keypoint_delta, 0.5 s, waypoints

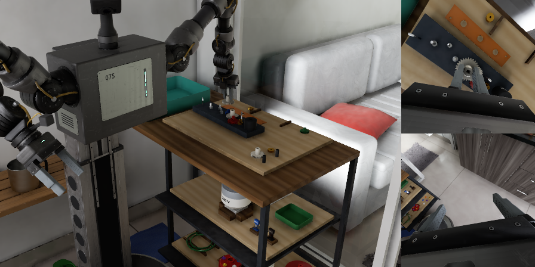R -312 576 936, 68 71 -18, -11 -14 -98, 110. L 135 793 2044, 14 95 29, 89 0 -45, 21. Base. Camera 943, 0 44 90, 100 0 0

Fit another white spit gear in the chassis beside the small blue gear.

R501500500499500500499500500 L472529532477500512513500491 B500500500
